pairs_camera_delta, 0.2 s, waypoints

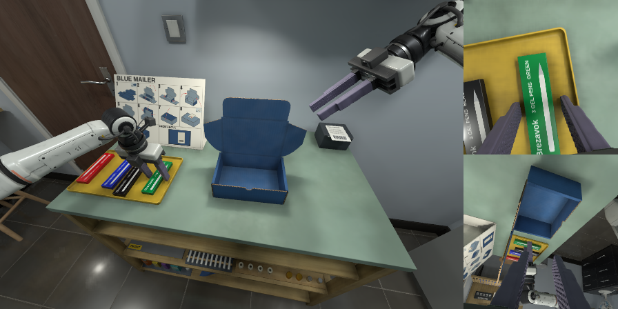R 229 -117 439, -74 54 40, 9 67 -74, 36. L -277 79 627, 3 62 78, 98 13 -14, 60. Base. Head 10 42. Camera 1319, 0 -74 -67

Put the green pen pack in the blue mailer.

R: position x=+0 y=+0 z=+0 | L: position x=+0 y=+0 z=+0 rotation rx=+0.5 ry=+0.0 rz=+0.0 grip=-30 | base forward=+0 left=+0 turn_left=+0.0
